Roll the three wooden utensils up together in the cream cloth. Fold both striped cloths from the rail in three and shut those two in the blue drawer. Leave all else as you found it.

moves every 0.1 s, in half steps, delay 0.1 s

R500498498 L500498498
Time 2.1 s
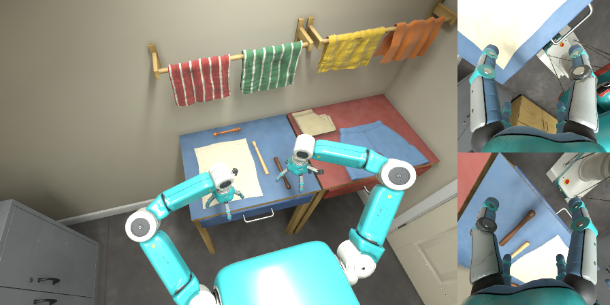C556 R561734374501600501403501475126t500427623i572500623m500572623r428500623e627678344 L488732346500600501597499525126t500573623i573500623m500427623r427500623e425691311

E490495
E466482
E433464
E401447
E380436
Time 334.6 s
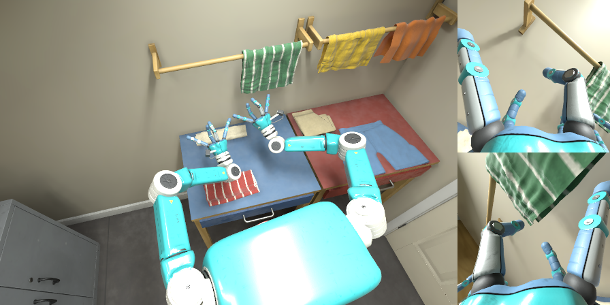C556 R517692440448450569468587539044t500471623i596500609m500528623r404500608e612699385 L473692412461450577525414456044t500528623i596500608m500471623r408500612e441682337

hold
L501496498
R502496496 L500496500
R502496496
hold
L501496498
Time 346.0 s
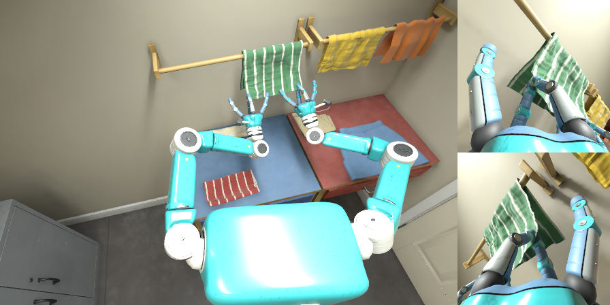C556 R565673442471452583483588545000t500495625i575500622m500504627r425500622e643687364 L514672430486452587509412453000t500506625i575500622m500496627r424500622e457668371

R508460464498500500500 L510460464498500500500
R508460466 L508460468498498500500
R508458468498500500500 L508456468498500500500
R508454468498500500500 L508454470498500498500
R506450470498500498500 L506452472498500498500
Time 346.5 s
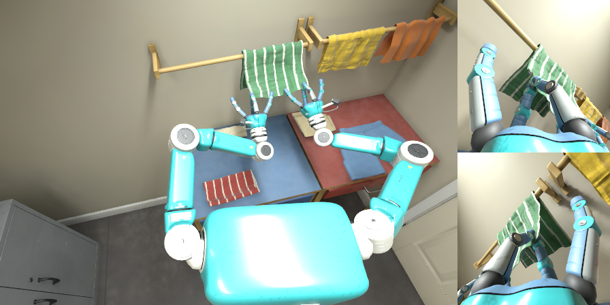C556 R567664433471454584483589543000t500495625i575500622m500504627r425500622e649681360 L517662421486454588509411455000t500506625i575500622m500496627r424500622e457661370

R506452474 L506454474
R504456480498498500500e512466486 L504456478498500500500
R502466484 L504464486
R502474488 L502474490
R502484494 L502484494
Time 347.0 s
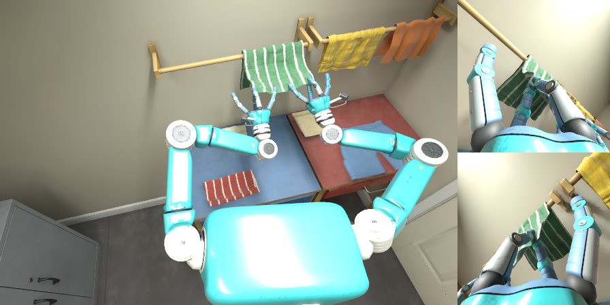C556 R569653427470456585484590541000t500495625i575500622m500504627r425500622e652672356 L518651416486456589509410457000t500506625i575500622m500496627r424500622e456654368

hold
L500498498
hold
hold
hold
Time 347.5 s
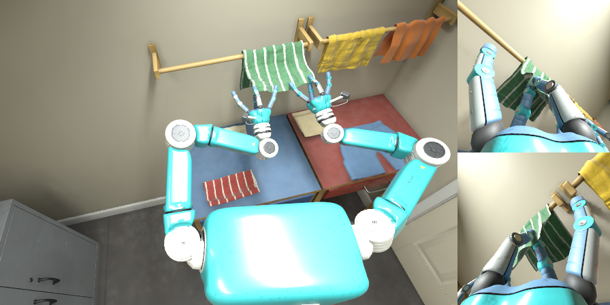C556 R569651427470456585484590541000t500495625i575500622m500504627r425500622e652671356 L518650415486456589509410457000t500506625i575500622m500496627r424500622e456653368

hold
hold
L500498496
hold
L500498498
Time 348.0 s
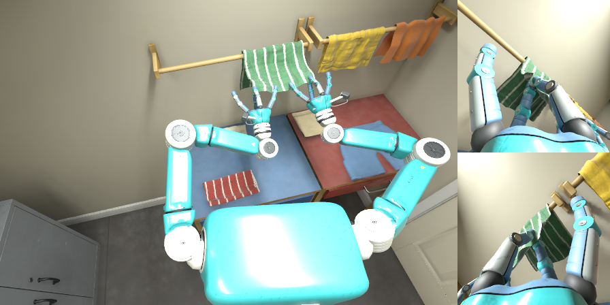C556 R569651427470456585484590541000t500495625i575500622m500504627r425500622e652671356 L518650415486456589509410457000t500506625i575500622m500496627r424500622e456653368

hold
R500492496 L500492496
R500482492 L500484492
R502470488 L502472488
R504460486498500500500 L504460486498500500500
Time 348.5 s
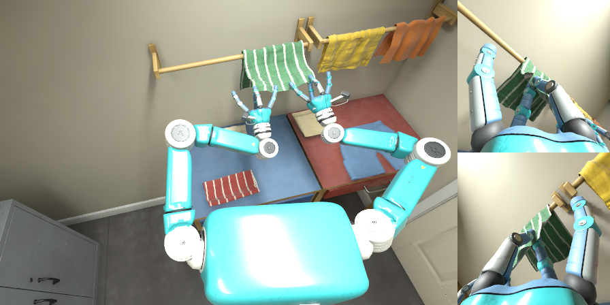C556 R569650426470456585483590541000t500495625i575500622m500504627r425500622e652671356 L518649415486456589509410457000t500506625i575500622m500496627r424500622e456653367

R504452484 L504450484
R504444480 L504446482e500466486
R504442480 L504442482
R506442480498500498500 L506442482
R506442482 L506442482498500500500
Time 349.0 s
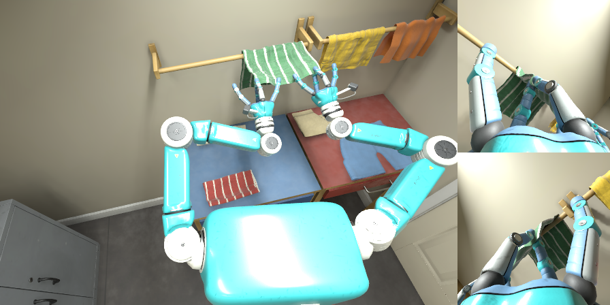C556 R570638423470457585484590540000t500495625i575500622m500504627r425500622e654663352 L519637411486457589509410458000t500506625i575500622m500496627r424500622e456645364

R504440482 L504440484
R504440484 L504440484
R504440484 L504440486
R506440484 L504442486
R504440486498500500500 L504440486498500498500
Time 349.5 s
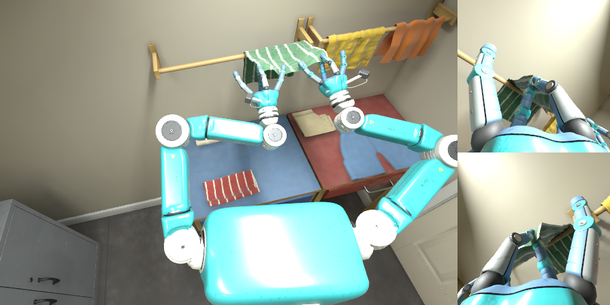C556 R571623419470458585485591539000t500495625i575500622m500504627r425500622e654655348 L520622407486458589509409459000t500506625i575500622m500496627r424500622e456638360

R504442486e498468484 L504442486
R504440486e498468484 L504440488
R504440486 L504440488
R504440488 L504442488
R504442488498498500500 L504440488
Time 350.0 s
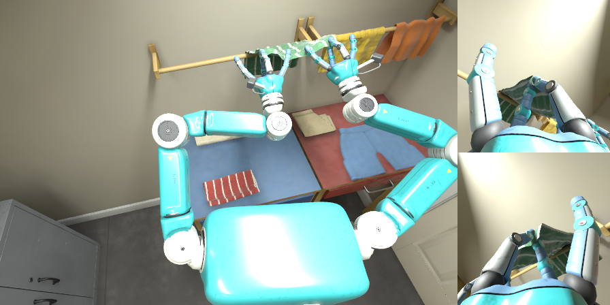C556 R572607416470459586485591539000t500495625i575500622m500504627r425500622e653647345 L521606404485459590508409460000t500506625i575500622m500496627r424500622e457631356

R504440488 L504440490498500500500
R504440488 L504440488
R504440488 L504442488
R504440488 L504442490
R504440488 L504442490
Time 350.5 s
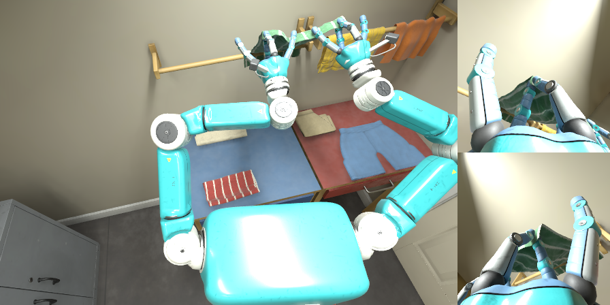C556 R573592414470460586485591537000t500495625i575500622m500504627r425500622e651641342 L522591402485460590508408461000t500506625i575500622m500496627r424500622e459625352

R504444490498500500500 L504442490
R502448490 L504446490498500500500
R502456492 L504456492
R502466494 L502466494
R502478494 L500478498
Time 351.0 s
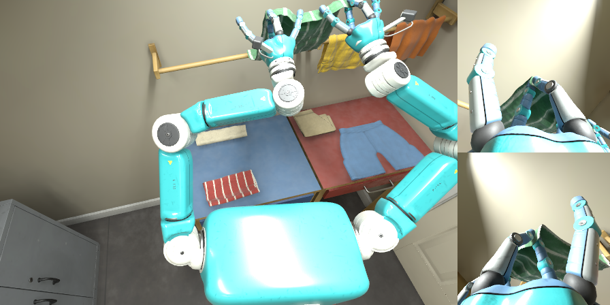C556 R574578412470461587485592536000t500495625i575500622m500504627r425500622e648635341 L523577400485461591508408462000t500506625i575500622m500496627r424500622e463621347

L500490498
R500496498
hold
hold
hold
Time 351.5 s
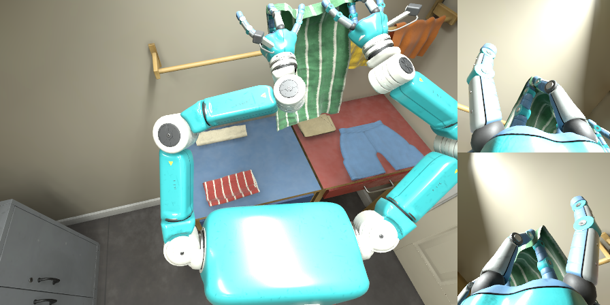C556 R574576412470461587485592536000t500495625i575500622m500504627r425500622e647634341 L524575400485461591508408462000t500506625i575500622m500496627r424500622e463620346

hold
hold
hold
hold
hold
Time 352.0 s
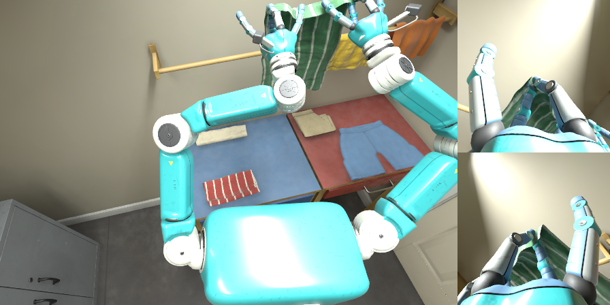C556 R574576412470461587485592536000t500495625i575500622m500504627r425500622e647634341 L524575400485461591508408461000t500506625i575500622m500496627r424500622e463620346

hold
hold
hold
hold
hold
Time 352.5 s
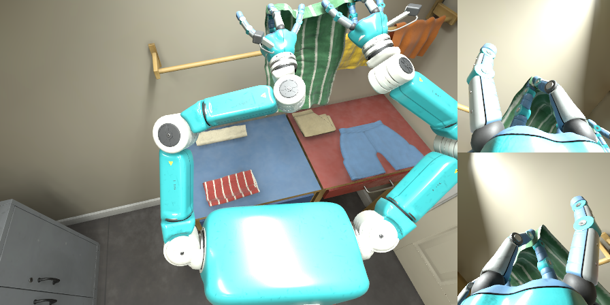C556 R574576412470461587485592536000t500495625i575500622m500504627r425500622e647634341 L523575400485461591508408461000t500506625i575500622m500496627r424500622e463620346

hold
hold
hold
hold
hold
